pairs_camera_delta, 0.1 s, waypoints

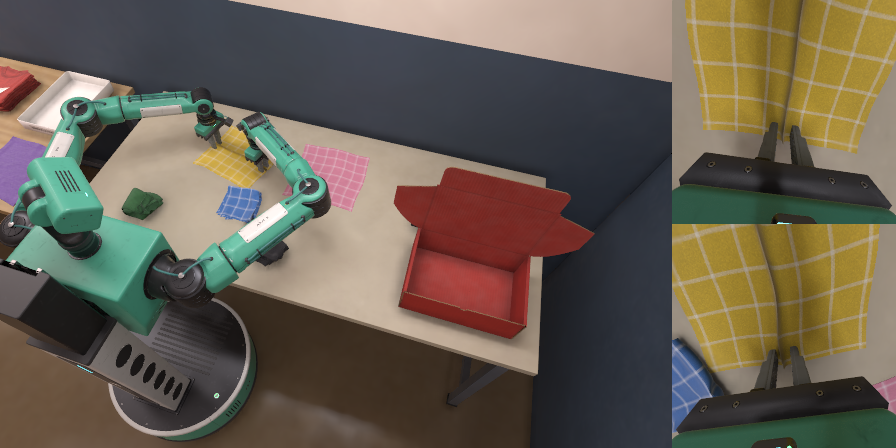R -271 -214 1545, -2 54 84, 53 -71 46, 19. L -464 -313 1607, 0 54 84, -52 72 -46, 19. Base. Camera 2019, 1 -54 -84

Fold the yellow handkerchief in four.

R: position x=-2 y=+8 z=+3 rotation rx=-0.3 ry=-0.4 rz=-0.1 grip=-11 | L: position x=-3 y=+7 z=+3 rotation rx=-0.4 ry=-0.4 rz=-0.1 grip=-10 | base forward=+1 left=+1 turn_left=+0.0
